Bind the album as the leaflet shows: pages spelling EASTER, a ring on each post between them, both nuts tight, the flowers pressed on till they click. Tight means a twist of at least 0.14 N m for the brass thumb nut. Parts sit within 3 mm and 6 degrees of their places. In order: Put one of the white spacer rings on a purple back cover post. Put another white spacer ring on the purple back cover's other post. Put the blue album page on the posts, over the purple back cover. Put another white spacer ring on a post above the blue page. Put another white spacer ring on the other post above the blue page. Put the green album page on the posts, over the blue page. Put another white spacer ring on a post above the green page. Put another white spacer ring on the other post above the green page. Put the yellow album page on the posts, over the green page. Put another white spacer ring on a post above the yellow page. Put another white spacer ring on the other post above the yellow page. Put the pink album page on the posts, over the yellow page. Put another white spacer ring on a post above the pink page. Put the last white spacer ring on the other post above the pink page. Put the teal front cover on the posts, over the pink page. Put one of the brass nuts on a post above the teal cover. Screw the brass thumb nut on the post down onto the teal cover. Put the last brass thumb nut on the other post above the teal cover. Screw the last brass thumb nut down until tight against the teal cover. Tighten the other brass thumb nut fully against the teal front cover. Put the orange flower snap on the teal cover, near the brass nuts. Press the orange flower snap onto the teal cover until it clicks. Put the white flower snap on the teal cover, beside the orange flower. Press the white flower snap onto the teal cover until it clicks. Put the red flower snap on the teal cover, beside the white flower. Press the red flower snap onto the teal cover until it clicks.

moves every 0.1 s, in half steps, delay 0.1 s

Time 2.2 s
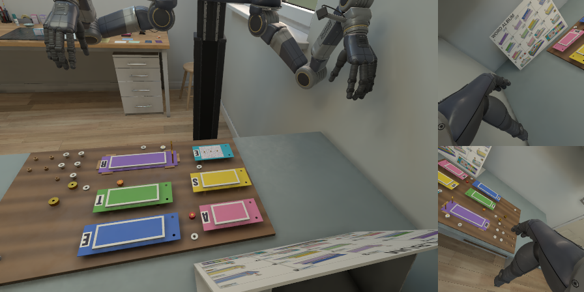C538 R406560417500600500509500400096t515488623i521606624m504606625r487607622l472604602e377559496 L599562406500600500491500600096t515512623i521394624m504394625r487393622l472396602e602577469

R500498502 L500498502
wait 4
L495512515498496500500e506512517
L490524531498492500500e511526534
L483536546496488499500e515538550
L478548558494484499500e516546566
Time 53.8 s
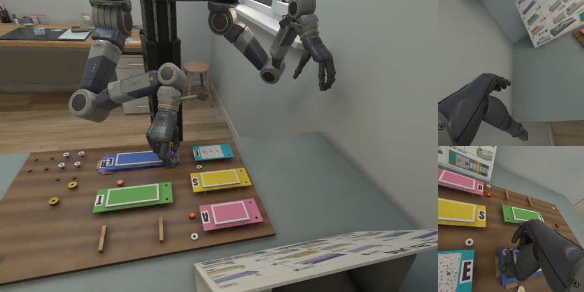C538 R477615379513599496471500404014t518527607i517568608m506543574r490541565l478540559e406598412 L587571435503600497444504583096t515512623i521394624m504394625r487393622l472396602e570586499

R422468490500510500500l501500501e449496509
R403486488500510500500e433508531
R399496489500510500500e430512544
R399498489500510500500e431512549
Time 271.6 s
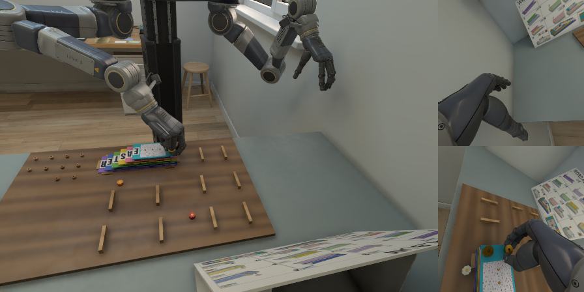C538 R477610380500600500593500464013t515533624i524560626m507562625r490540561l479540555e378536398 L587571435503600497444504583096t515512623i521394624m504394625r487393622l472396602e571585500

R498500502500560500500r500501497l500501498
R498498502498572500500e534534478
R498498502498588500500l500501498
R500498500498600500500r499501499e588540463
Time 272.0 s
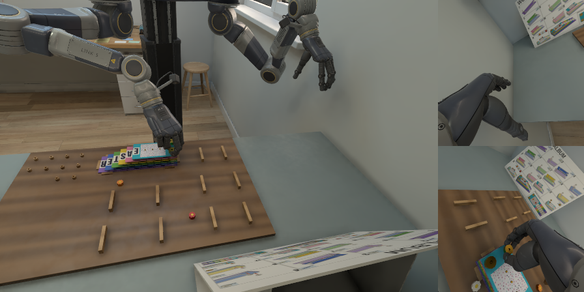C538 R477610381500600500567500426013t515533624i524560626m507562625r491541557l479541553e382540395 L587571435503600497444504583096t515512623i521394624m504394625r487393622l472396602e571585500

R500498500500602502500
R500498502500590502500e597528473
R498498502498572502500t502511497i498492498m499494498r500501499
R498498502498546502500t501505499i499497499m500497499r500501500
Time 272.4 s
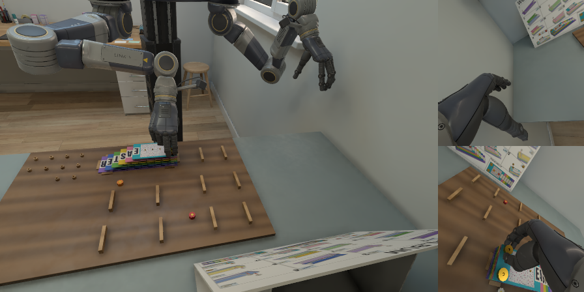C538 R478610381501600500501500400013t515533624i524560626m507561625r490541557l478542552e401548389 L587571435503600497444504583096t515512623i521394624m504394625r487393622l472396602e571585500

R498498502500520502500t500499500i500501500m500501500r500499500
R497498503500488502500t500499500i500502500m501502500r500499500
R497498503500458502500t500498500i500503500m500503500e460482504
R496500501500430500500t500496500i500504500m500504500e429472513
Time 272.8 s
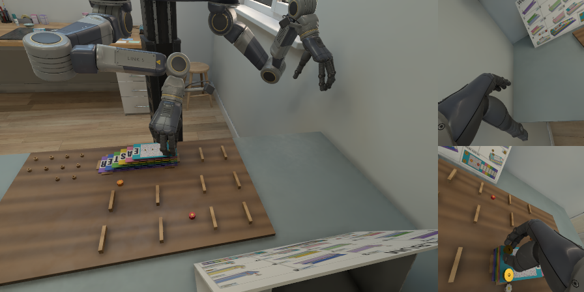C538 R478610381500600500485500401017t515531624i525562626m507563626r490541556l478542551e406550388 L587571435503600497444504583096t515512623i521394624m504394625r487393622l472396602e571585500

R496500501500410500500t500495500i500506499m500505500r500500503l500499501
R496500501500402500500t500497500m500503500l500499503e400466531
R496498501502400500500i499502500r500499507l500499503
R498498502502412500500i499500500l501499506e441454529
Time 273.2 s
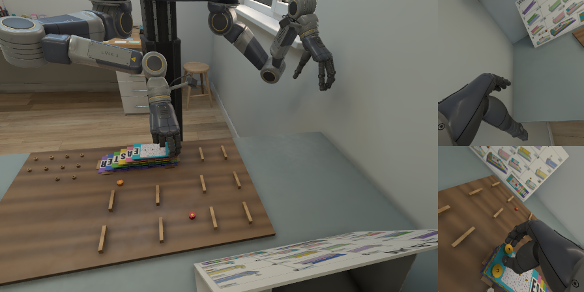C538 R477611381499600500546500411026t515527624i525568625m507568626r490541558l478541553e389543392 L587571435503600497444504583096t515512623i521394624m504394625r487393622l472396602e571585500

R498498500500430498500e469440519
R498498500500440498500r500500502
R498498498502444498500r500500502l500500502
R500498498502446498500
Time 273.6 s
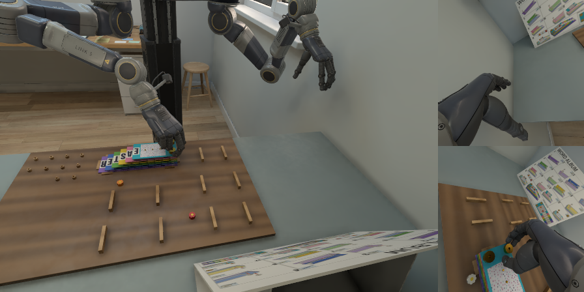C538 R477611381499600500587501450026t515526624i524567625m507568626r490540564l479540558e381532397 L587571435503600497444504583096t515512623i521394624m504394625r487393622l472396602e571585500

R500498498500448498500e486544503
R500498500500448498500e482590502
R498498500500444500500e492606502
R498498500500430500500e516616499
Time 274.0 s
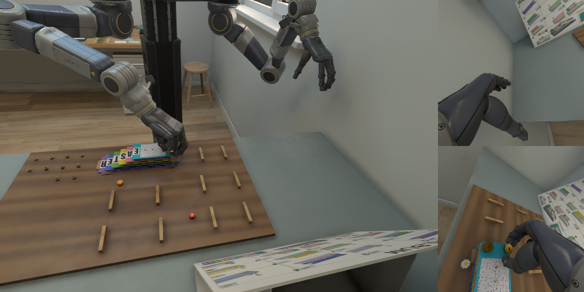C538 R477610380500600500599500488026t515526624i524567625m507568626r490540566l478540559e378540398 L587571435503600497444504583096t515512623i521394624m504394625r487393622l472396602e571585500

R500500502500416500500
R500500502500418500500
R500500502500430500500t500502500i500498500m500497500
R500498502500456500500t500505500i500495500m500494500
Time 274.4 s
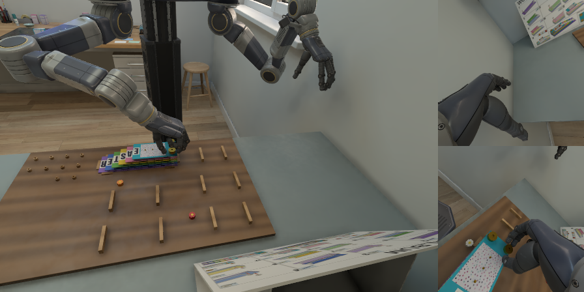C538 R477610380500600500590500543026t515526624i524567625m507568626r490540566l478540559e384557396 L587571435503600497444504583096t515512623i521394624m504394625r487393622l472396602e571585500

hold
R498498500498498500500t500504500i500495500m500494500
R496500501498502500500t500504500i500495500m500499499
R496500501500522500500t500500499i500499500m500498499
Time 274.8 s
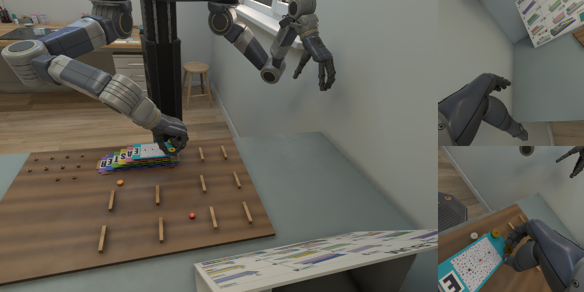C538 R477610380500600500580500560017t515531624i524563626m507563626r490540566l478540559e389558394 L587571435503600497444504583096t515512623i521394624m504394625r487393622l472396602e571585500

R498500500500546500500t501505499i499497499m499496498l500500499e463494516
R498500500500568500500t502510497i499495498m499493498r500500497l500500497
R497500503498582500500t502514496i499493498m499492497l501500497
R497498503498582500500r500500497e459462517
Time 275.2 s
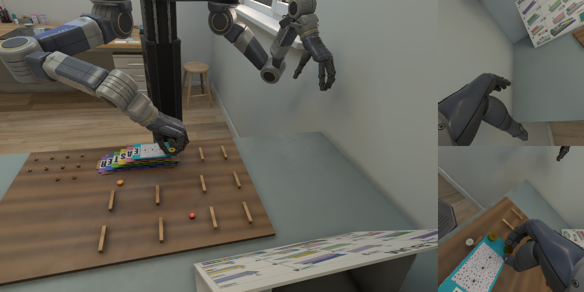C538 R477610380500600500595500532015t515532624i524562626m506562625r490540565l478540558e382557397 L587571435503600497444504583096t515512623i521394624m504394625r487393622l472396602e571585500

R498498502500576498500i499492497m500492497r500500497l501501498
R498500502500572500500l500500498e485476505
R498500502500570500500r500500497l500500498
R498500502500570500500r500500497l500500498
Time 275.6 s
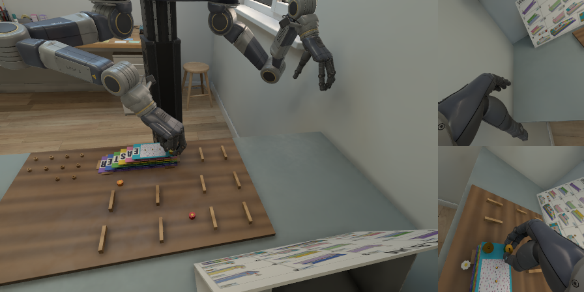C538 R477611380499600500597501474013t515533624i524562625m506561625r490540561l479540555e376550400 L587571435503600497444504583096t515512623i521394624m504394625r487393622l472396602e571585500

R498498502500570500500
R498498502500578500500i498492498r500501498l500501498
R500500502498590500500
R500498502498598500500e589536465
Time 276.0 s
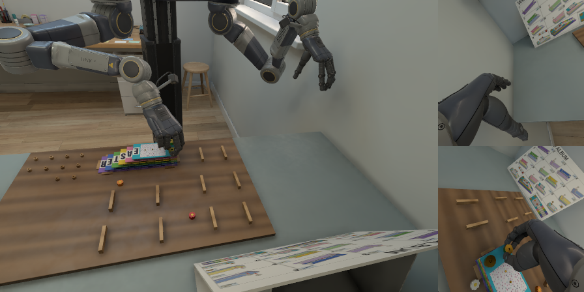C538 R477611381500600501569501428013t515533624i525562625m506561625r490540558l479540553e380553398 L587571435503600497444504583096t515512623i521394624m504394625r487393622l472396602e571585500

R500498502500600500500r500501499l500501499e605528465
R500498502500592500500
R500498502498576500500
R498498502500552500500t500506499i499496499m500497499e560516493
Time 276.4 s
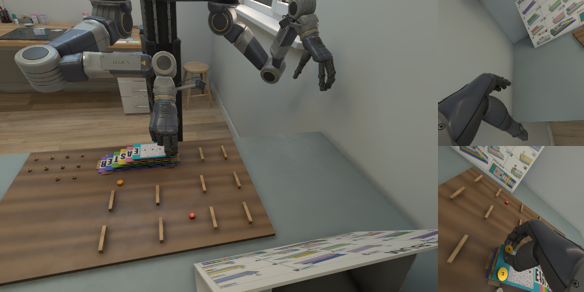C538 R478610381500600500504500400013t515533624i524561625m506561625r490541557l478542552e399561391 L587571435503600497444504583096t515512623i521394624m504394625r487393622l472396602e571585500

R498498502500524502500t500501500i500501500m500501500
R498500500500506502500t500499500i500502500m500502500
Rt501498500i500503500m500503500
R498500502500500500500t501497500i500504500m500503500
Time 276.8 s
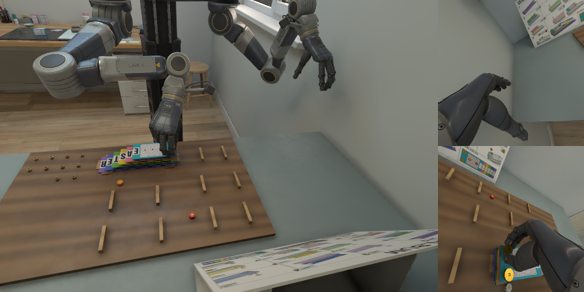C538 R478610381500600500480500402017t515531624i524563626m506563626r490541557l478542551e407563390 L587571435503600497444504583096t515512623i521394624m504394625r487393622l472396602e571585500

Rt500497500m500503500
Ri500503500m500503500r500499502l500499502
R498498500t500498500r500500504l500498503
R498498500500498500500r500499503l501497504
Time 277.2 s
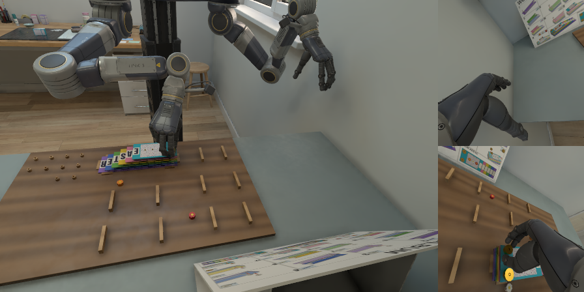C538 R478610381500600500480500402024t515528624i524567626m506566626r490541557l478542552e407563390 L587571435503600497444504583096t515512623i521394624m504394625r487393622l472396602e571585500

R498498500500492500500t500499500r500500506l501498503
R497500503500482500500l501499503
R497500503500466500500e462486502
R498498500500448500500r500500502l500500502
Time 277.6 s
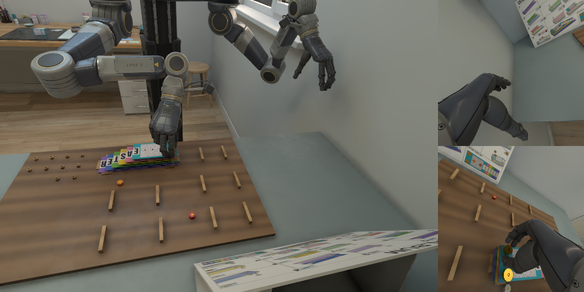C538 R478610381500600500487500401026t515527624i524568626m506567626r491540563l479539556e405563391 L587571435503600497444504583096t515512623i521394624m504394625r487393622l472396602e571585500

R498498500500426500500l500500502e419474515
R496500501502410498500
R494500501502402498500e403464535
R497498503500402500500e422448529
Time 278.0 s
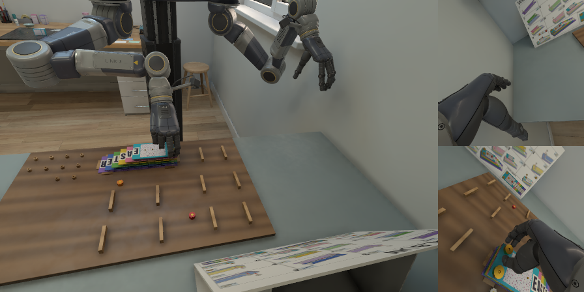C538 R477611381499600500539500408026t515527624i524568626m506567626r491540565l479539559e389558394 L587571435503600497444504583096t515512623i521394624m504394625r487393622l472396602e571585500

R498496500500412498500r499500501e451440521
R500498498502426498500
R500498498502432498500
R498498498500434498500
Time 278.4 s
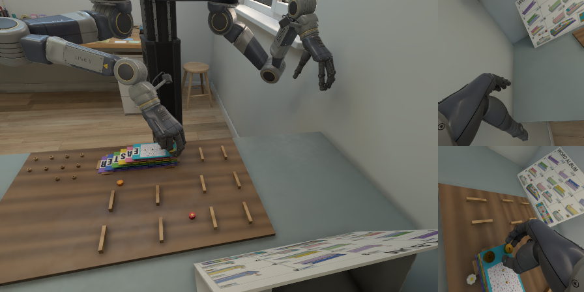C538 R477611381499600500587501451026t515527624i524568626m506567626r490540566l479539559e377546399 L587571435503600497444504583096t515512623i521394624m504394625r487393622l472396602e571585500

R498496498500434498500
R500496500500430498500e514564499
R500498502500420500500e533584493
R500502502500412500500
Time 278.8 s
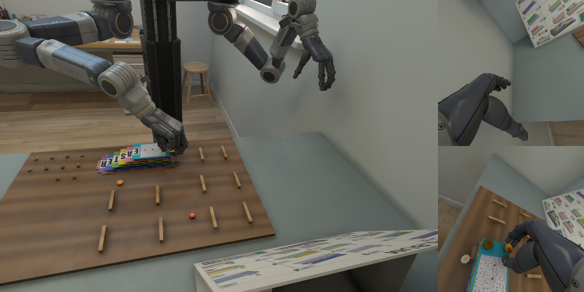C538 R477610380500600500600500500026t515527624i524568626m506567626r490540566l479539559e377551399 L587571435503600497444504583096t515512623i521394624m504394625r487393622l472396602e571585500

R500500500500420500500
R500498500500438500500t500504500i499495500m500495500
R498498502500464500500i499494500m500494500e530496486
Rt500504500i500494500m500494500
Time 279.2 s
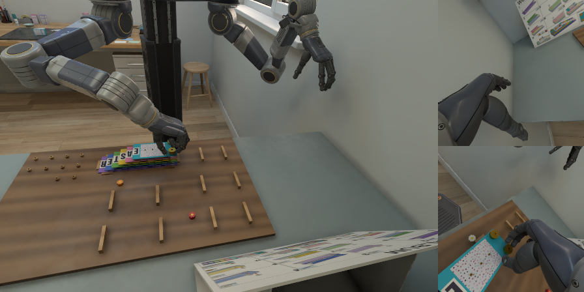C538 R477610380500600500582500557022t515528624i524565626m506565626r490540566l479539559e388559395 L587571435503600497444504583096t515512623i521394624m504394625r487393622l472396602e571585500

Rt500504500i500494500m500494500
R498500500500504500500t500504500i500499499m500499499
R498500500500526500500t500501500i499497499m500497499
R498502500500552500500t500507498i499495498m500495497r500500498l500501499
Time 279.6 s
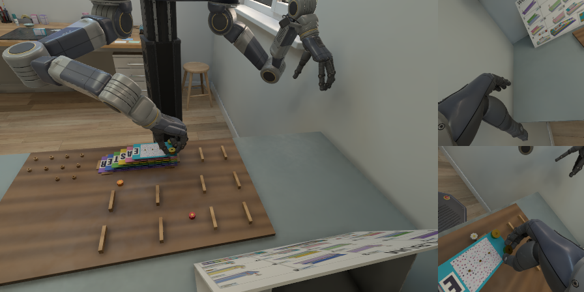C538 R477610380500600500581500558016t515531625i524562626m506562626r490540566l479539559e388559395 L587571435503600497444504583096t515512623i521394624m504394625r487393622l472396602e571585500

R496500501498572500500t501512496i499492498m500492497r500500497l501500497e450488523
R497500503498586500500t502514495m500492496
R497500503500584500500i499492498r500500497l501501497e461466517
R498498502500576500500m499491496r500500497l501501497e475474509
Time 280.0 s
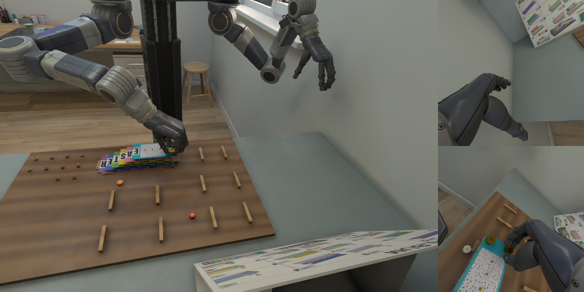C538 R477611380500600499599501511014t514532624i524561626m506562626r490540564l479539557e378557399 L587571435503600497444504583096t515512623i521394624m504394625r487393622l472396602e571585500

R498500502500572500500
R497500503500572500500r500500497l500500498
R497500503500572500500
R498500502498576500500i498492497m500492497r500501497l500500498
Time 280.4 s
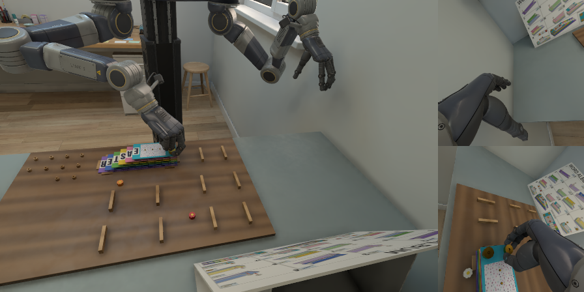C538 R477611381500600500590500457014t515533624i525561626m506561625r490540560l479540554e376553400 L587571435503600497444504583096t515512623i521394624m504394625r487393622l472396602e571585500

R498498502498586500500
R498498500500598500500
R500498500500602502500r500501498l500501499e601536464
R500498502498600502500e609526467
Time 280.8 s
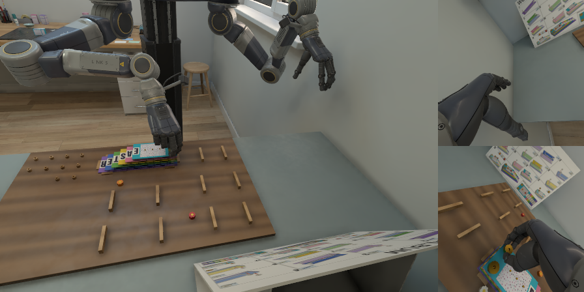C538 R477611381501600500546500411013t516533624i525561626m506561625r490541558l479540552e386561396 L587571435503600497444504583096t515512623i521394624m504394625r487393622l472396602e571585500

R500498502498584500500
R498500502500562500500t501509497i498494498m500496498r500501500
R498498502500534502500t500503500i500498500m500499500r500500501
R498498502500506502500t500499500i500501500m500501500e511494496
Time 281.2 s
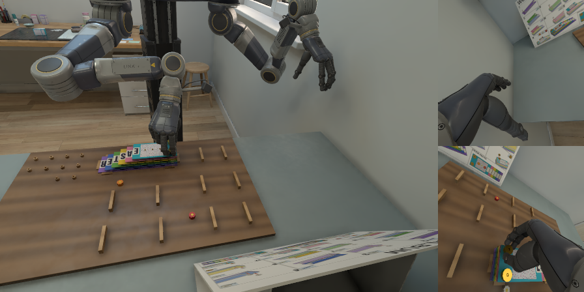C538 R478611380501600500485500401014t516532624i524561625m506560625r490542556l478541551e405567392 L587571435503600497444504583096t515512623i521394624m504394625r487393622l472396602e571585500

R498500502500474500500t500498500i500502500m500502500r500499500e475484499
R497500503500446500500t500497500i500504500m500503500
R496498501500422500500t500496500i500504500m500504500e415474514
R496498501502406500500t500498500
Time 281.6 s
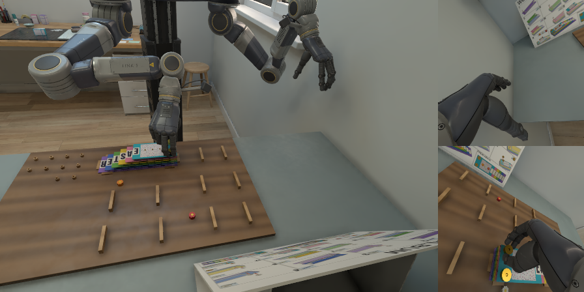C538 R478611381500600500501500400019t515530624i524563626m506563625r490541557l478541551e400565392 L587571435503600497444504583096t515512623i521394624m504394625r487393622l472396602e571585500

R497500503502398500500i500502500m500503500r500500501l500499501e399466534
R498498500500400500500r500498503e418452530
R498498500500412498500t500499500i499501500r500499506l501499505e443442520
R498498500502422498500r500500504
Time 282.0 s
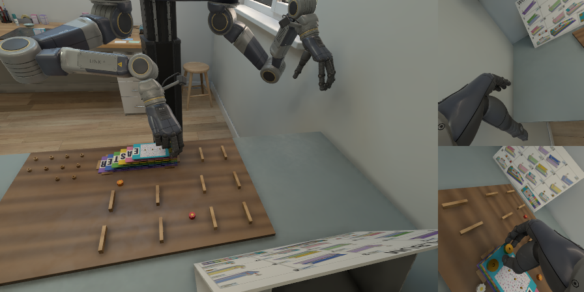C538 R477611381498600500568501426024t515528624i525567626m506567626r490540558l478540552e381556398 L587571435503600497444504583096t515512623i521394624m504394625r487393622l472396602e571585500

R498498498502428498500m501500500r500500503
R498498498502432498500r500500502l500500502
R500498498502432498500r500500502
R500496500500428498500r500500502l500500502e516544497
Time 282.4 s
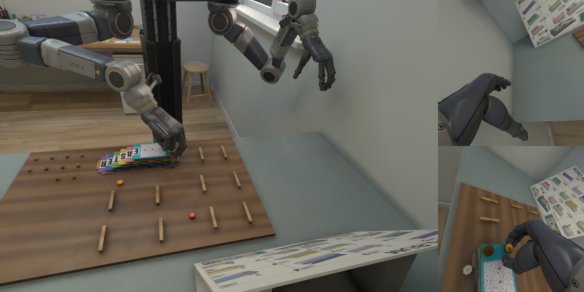C538 R477611380499600500598501479026t515527624i524567626m507567626r490540563l479539557e376550400 L587571435503600497444504583096t515512623i521394624m504394625r487393622l472396602e571585500

R500498500500420498500r500500502e535572493
R500500502500412500500l500500502
R500500502500420500500r500501501
R500498500500436500500t500503501i500495500m500495500
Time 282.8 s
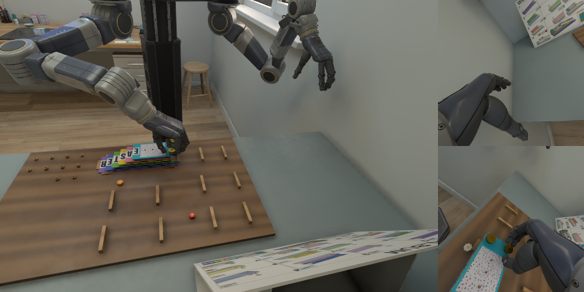C538 R477611380500600500595500532026t515527624i524567626m507567626r490540565l479539559e382560398 L587571435503600497444504583096t515512623i521394624m504394625r487393622l472396602e571585500

R498498500500464500500i500494500m500494500
R498498502500488500500t500504500i500494500m500494500
R498500502t500506500i500498500
R498500500498506500500t500506499m500500499
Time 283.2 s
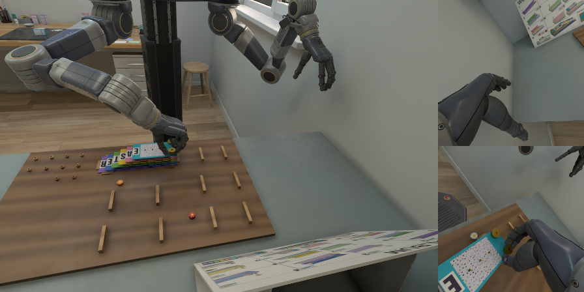C538 R477610380500600500581500559019t515529625i524563626m507563626r491540566l479539559e389561395 L587571435503600497444504583096t515512623i521394624m504394625r487393622l472396602e571585500

R498500500498526500500t500501499i500497499m500498499
R496500501500550500500t500505498i499494498m499495498r500500499l500500499e461500519
R497500503500572500500t501510496i499491497m499491497r500500497l500500497
R497500503500586500500t502514496i498491498m499490497l501500497e450478523
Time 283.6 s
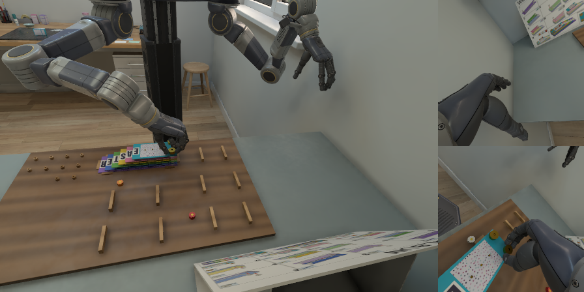C538 R477611380500600500591500542016t515531624i524562626m507562626r490540566l479539559e384561397 L587571435503600497444504583096t515512623i521394624m504394625r487393622l472396602e571585500

R498500500500586500500m500490496r500500497
R498500500498580500500r499500497l501501498e474482512
R496500501498578500500l500500498
R496500501500576500500r500500497l500500498
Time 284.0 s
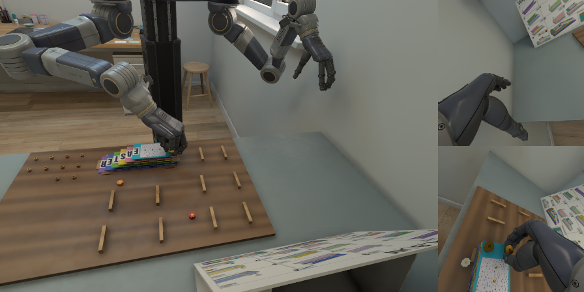C538 R477611381499600500598501481013t515533624i523560626m507562626r490540562l479540556e376557401 L587571435503600497444504583096t515512623i521394624m504394625r487393622l472396602e571585500

R496500501500576500500i499493497r500501497l500500498
R496500501498582500500
R496500501498590500500r500501497l500501498
R498500500498596500500
